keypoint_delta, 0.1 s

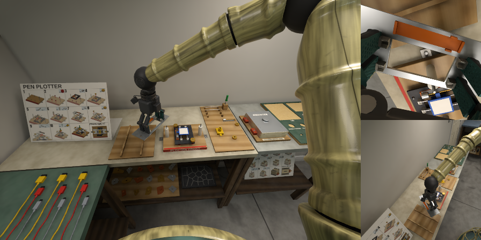R -134 436 510, -1 100 1, 49 0 87, 102. Base. Head -3 39. Camera 551, 0 63 78, 100 0 0

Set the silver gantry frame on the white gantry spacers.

R547490506477500529526500465 B500500500
